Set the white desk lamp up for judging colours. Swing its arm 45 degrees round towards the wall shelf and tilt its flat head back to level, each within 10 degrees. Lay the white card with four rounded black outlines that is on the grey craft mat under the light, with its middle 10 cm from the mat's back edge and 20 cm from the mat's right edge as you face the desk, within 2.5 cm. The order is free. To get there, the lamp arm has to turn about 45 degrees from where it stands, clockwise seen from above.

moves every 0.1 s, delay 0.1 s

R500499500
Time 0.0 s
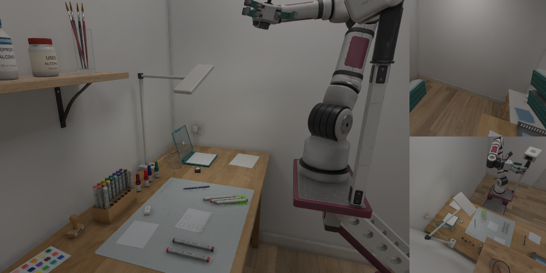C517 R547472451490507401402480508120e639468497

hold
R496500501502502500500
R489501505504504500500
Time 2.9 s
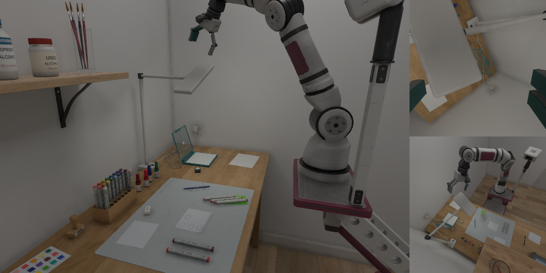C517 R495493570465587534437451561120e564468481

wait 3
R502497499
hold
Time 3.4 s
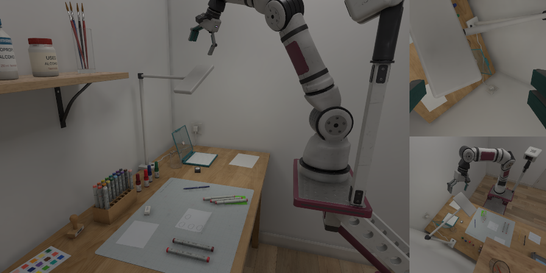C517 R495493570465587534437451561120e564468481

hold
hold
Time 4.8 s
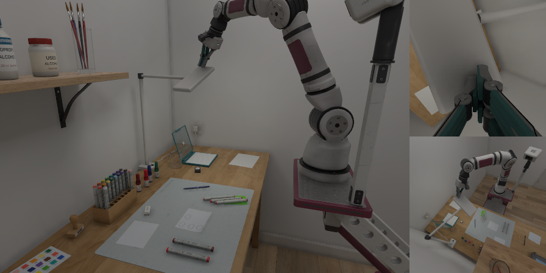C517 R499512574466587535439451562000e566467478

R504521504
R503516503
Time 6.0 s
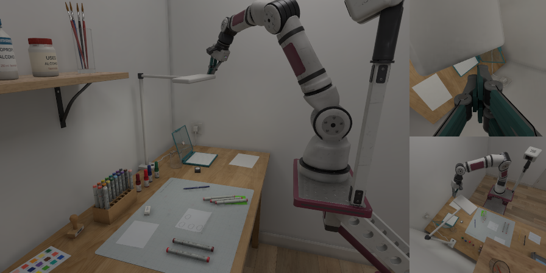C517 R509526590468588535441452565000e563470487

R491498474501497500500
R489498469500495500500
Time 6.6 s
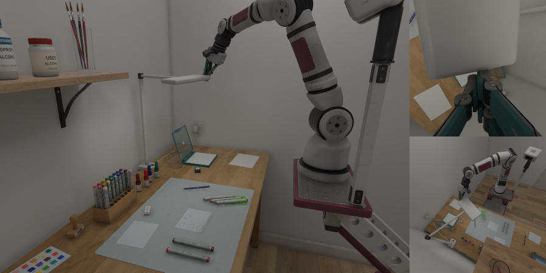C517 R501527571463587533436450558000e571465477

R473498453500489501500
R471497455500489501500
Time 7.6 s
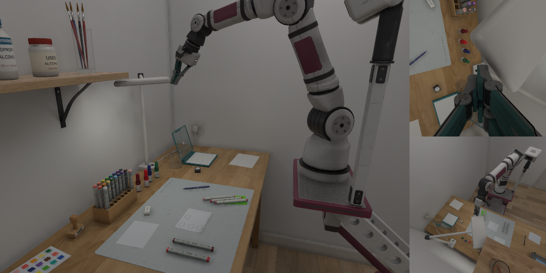C517 R467528531454586520421449534000e566466466

R493497494
hold
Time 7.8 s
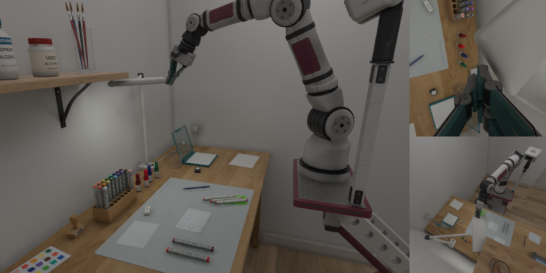C517 R464528528453586520420449532000e564467466

hold
R512502499499500501500
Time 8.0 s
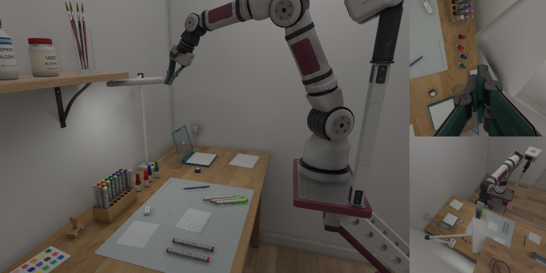C517 R463528528453586520420449532000e564467465

R523510497497501500500
R529522492492503499500
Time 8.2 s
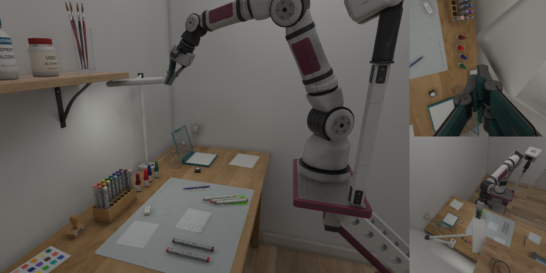C517 R465528528453586519420449532000e566467465

R529534485488504498500
R525539480486504497500
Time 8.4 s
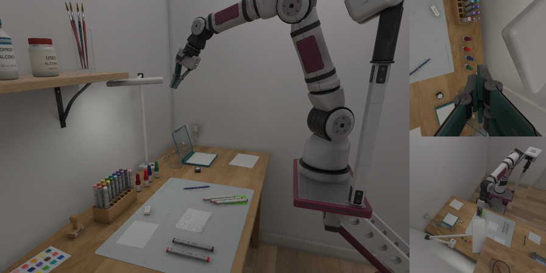C517 R471533526454587515421451537000e570465466

R522542477485504496510
R518543476485504496500e494503501
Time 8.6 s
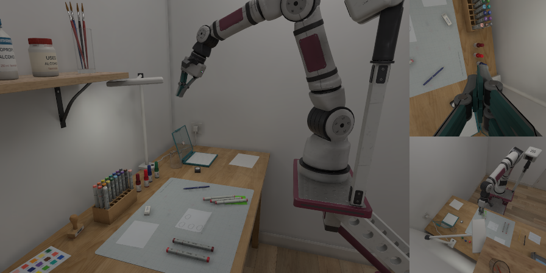C517 R476542522455589507421457544000e572464467

R515542475485504497524e490504500
R513543475485504497500
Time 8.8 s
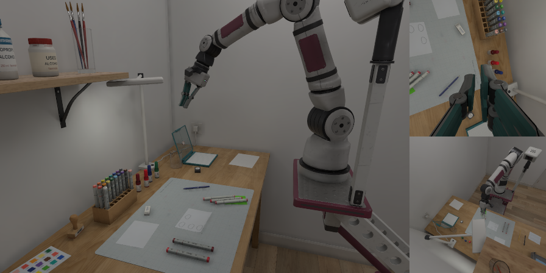C517 R480552516458591499422464551010e571464467

R512544475485504497516
R510544475486504496500
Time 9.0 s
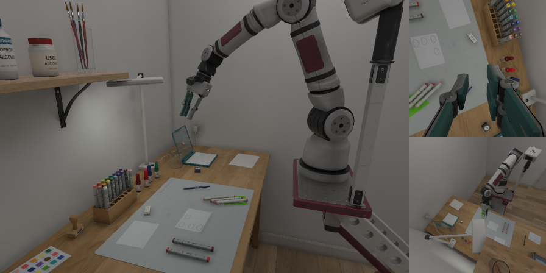C517 R483562511460591490423472557024e569465468

R510544475486504496515
R509543475487504497500
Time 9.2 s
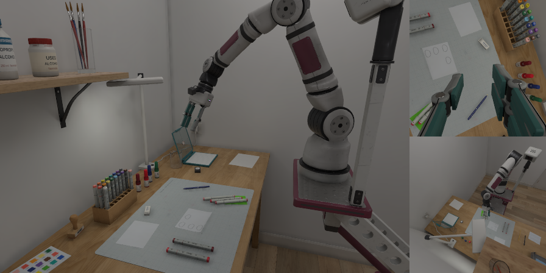C517 R485572505462590481424481562037e564467469

R509544476489503498514
R508545476
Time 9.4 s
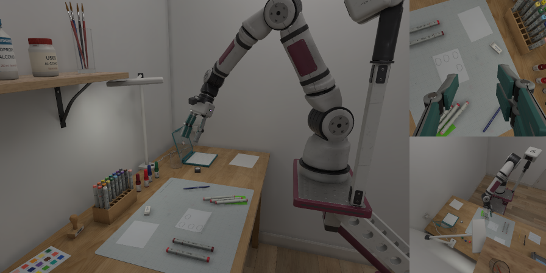C517 R487582500463589473426489566050e559470471

R507545477498500500515
R507545477
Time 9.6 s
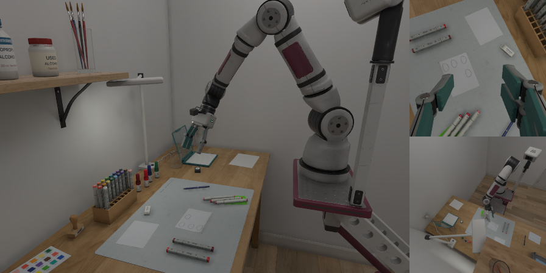C517 R488592495463588469426493567062e554473472

R506545479500500500504e474519500
R506545479e471524499
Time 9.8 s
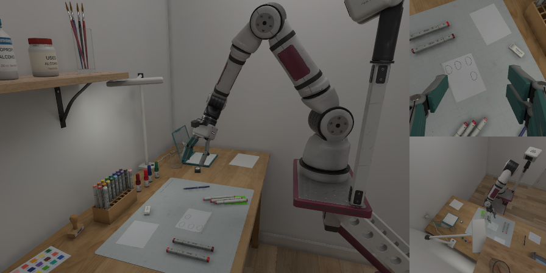C517 R490603489463588469426493567075e549477473

R505547479e469527498
R505547481e468531497
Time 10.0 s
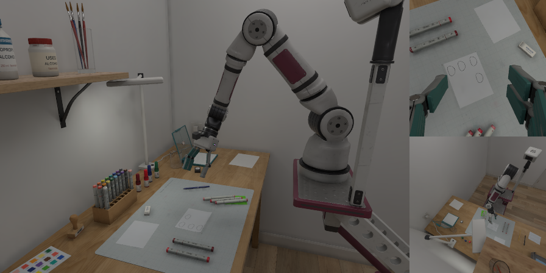C517 R491613485464588469426493567076e542482472

R504547482
R503547483
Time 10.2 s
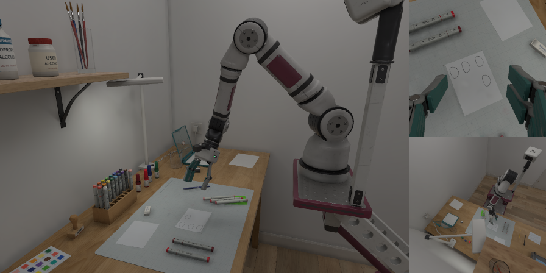C517 R492624481464588469426493567076e535489472

R503547486
R502542489
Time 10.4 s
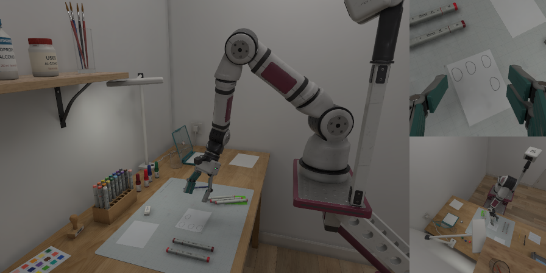C517 R492635477464588469426493567076e528497471

R501536493500501500500
R501525496
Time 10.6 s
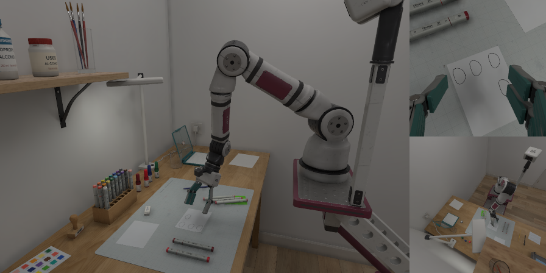C517 R493645474464588469426493567076e522506470

R501515498
R501506500
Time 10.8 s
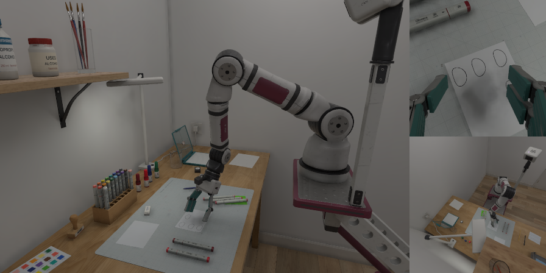C517 R493652473464588469427494568076e519512469

hold
hold
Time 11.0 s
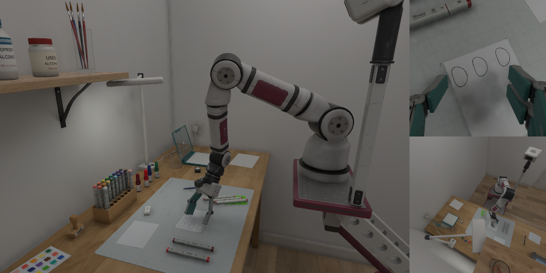C517 R493654473464588469427493568076e518514469

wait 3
R501498501
hold
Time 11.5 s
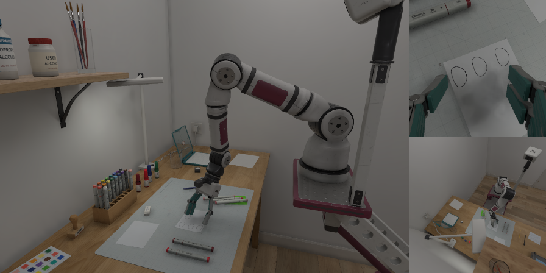C517 R493653473464588469427493568076e518514469

hold
hold
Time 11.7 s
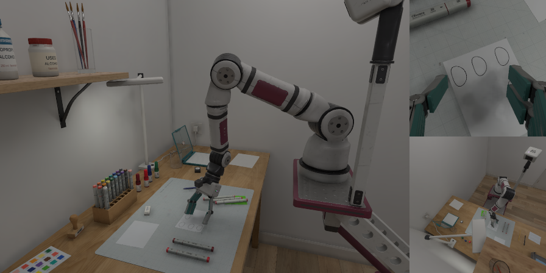C517 R493653473464588469427493568076e518514469

R501500500
R502502499
R503503498500499501500
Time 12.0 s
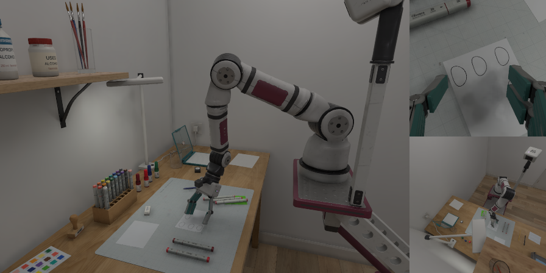C517 R493654473464588469427493568076e518514469

R503503497
R502503498
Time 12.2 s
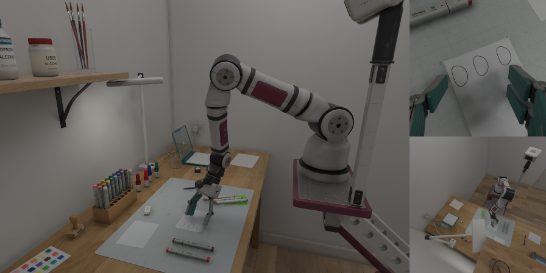C517 R493655473463588469426493567076e517515468

R502503499
R501504500
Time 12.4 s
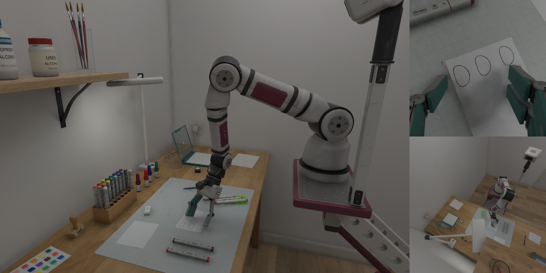C517 R494656472463588469426493567076e517516468

R501504500
R501504500
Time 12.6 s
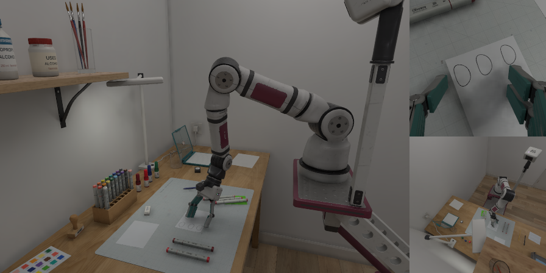C517 R494657472463588469426493567076e516518468

R501498500
hold
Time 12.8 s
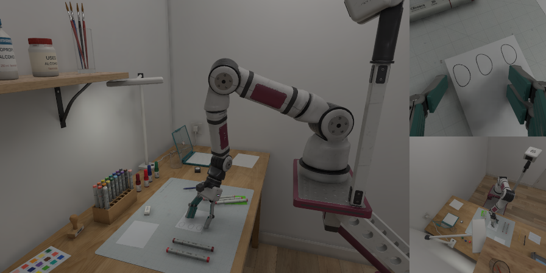C517 R494657472463587469426492567077e516518468

hold
hold
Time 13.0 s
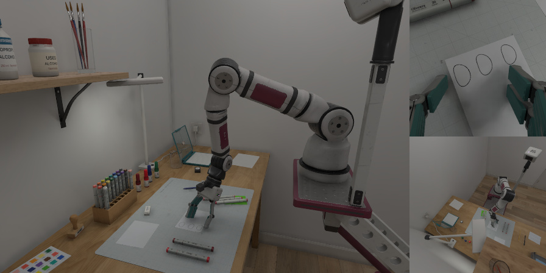C517 R494657472463588469426492567076e516518468

hold
hold
R497499502
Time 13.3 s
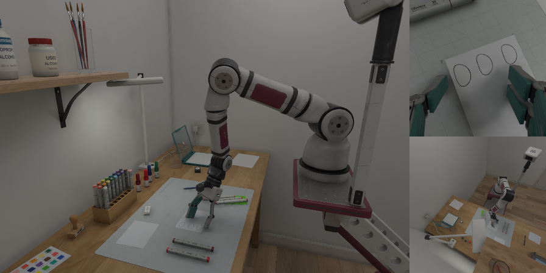C517 R494657472463588469426493567076e516518468

R495499505
R493500508
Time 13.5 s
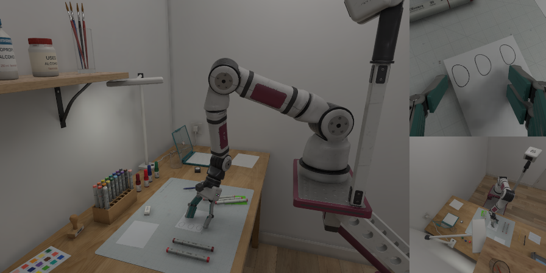C517 R493657473463588469426493567076e516518468

R492499511
R490499516
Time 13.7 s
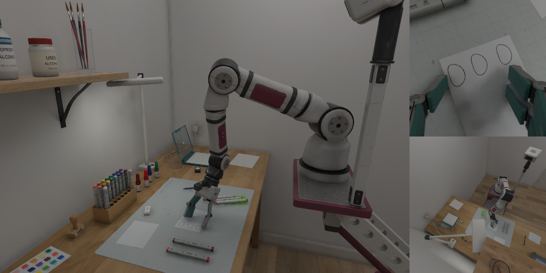C517 R491657475463588469426493567076e516518469

R489499521
R488499526
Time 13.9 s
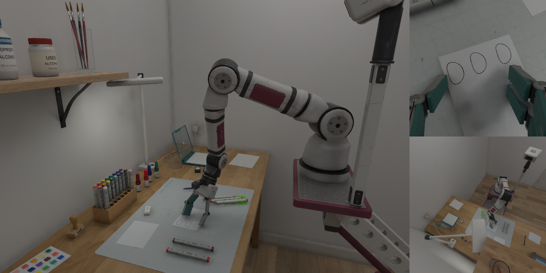C517 R489657478463588469426493567076e516518472

R487499528
R486499530
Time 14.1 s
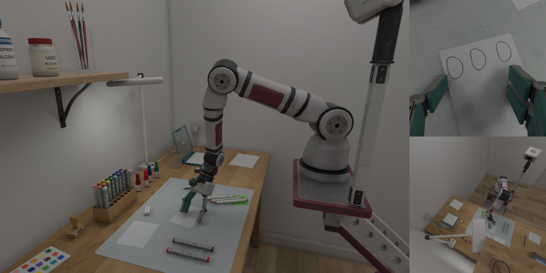C517 R486657484463588469426493567076e516519476

R487499531
R487499532
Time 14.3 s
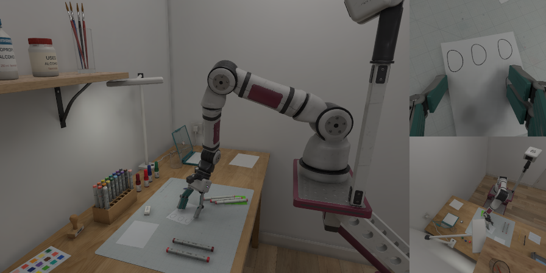C517 R483657491463588469426493567076e516520480

R488499532
R488499531
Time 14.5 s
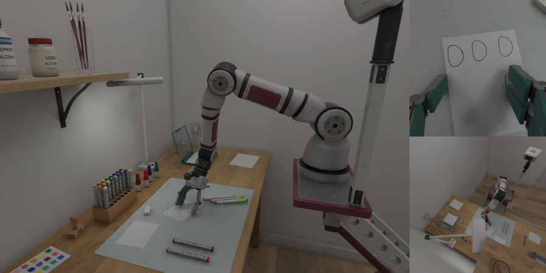C517 R480657498463588469426493567076e517521485

R489499530e499510511
R491499524
